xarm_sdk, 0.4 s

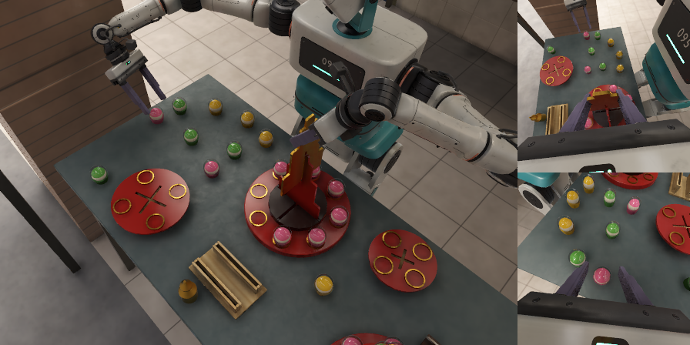R 416 -475 864, -11 56 -82, 98 20 1, 70. L 365 101 1113, -4 -57 -82, -100 6 1, 59. Base. Camera 914 458 1832, -44 -40 -80, -68 73 0
right.set_servo_cartesian([416.0, -474.8, 864.4, 179.6, -35.2, 102.0])
right.set_gripper_position(466)
left.set_servo_cartesian([364.8, 100.6, 1113.2, 179.6, -35.0, -93.4])
left.set_gripper_position(394)
base.move(0.0, 0.0, 0.0)

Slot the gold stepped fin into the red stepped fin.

right.set_servo_cartesian([416.0, -474.9, 864.2, 179.6, -35.2, 102.0])
left.set_servo_cartesian([364.8, 100.3, 1093.5, 179.4, -34.9, -93.4])
left.set_gripper_position(301)
base.move(-0.2, 0.0, 0.0)
